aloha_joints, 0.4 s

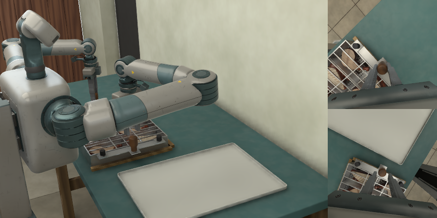R joints 95 14 -85 128 -82 92 -166, 385 6 151, 0 0 -100, -98 -18 0, 42. L joints 121 84 -123 113 -88 87 168, 454 540 98, -1 0 -100, 64 77 0, 34. Torso joints 769. Base. Camera -307 -1420 929, 46 79 -40, 85 -53 -5
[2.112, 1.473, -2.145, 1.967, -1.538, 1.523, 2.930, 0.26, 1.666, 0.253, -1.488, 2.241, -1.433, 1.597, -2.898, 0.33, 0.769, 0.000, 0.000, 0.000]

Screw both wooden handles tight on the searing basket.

[2.109, 1.473, -2.148, 1.965, -1.539, 1.517, 2.928, 0.22, 1.600, 0.254, -1.546, 2.249, -1.528, 1.579, -2.896, 0.33, 0.769, 0.000, 0.000, 0.000]
